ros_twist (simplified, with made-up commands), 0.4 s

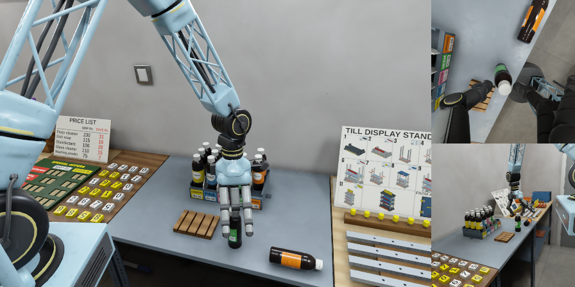R 421 -368 150, -9 -1 -100, -99 -10 9, 42, tips 0 -34 176, 30 125 157, 0 31 178, -30 122 160. Base. Camera -228 -406 717, 88 11 -47, 9 -99 -6

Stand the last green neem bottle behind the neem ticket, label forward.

twist: {linear: {x: -0.012, y: 0.005, z: 0.001}, angular: {x: 0.00, y: 0.00, z: -0.01}}
gripper: {position: 0.020}
thumb: {thumb_x: 0.000, thumb_y: 0.032, thumb_z: 0.000}
index: {index_x: 0.000, index_y: 0.000, index_z: 0.000}
middle: {middle_x: 0.000, middle_y: -0.032, middle_z: 0.000}
ring: {ring_x: 0.000, ring_y: 0.000, ring_z: 0.000}
cmd_vel: {linear: {x: 0.000, y: 0.000}, angular: {z: 0.000}}
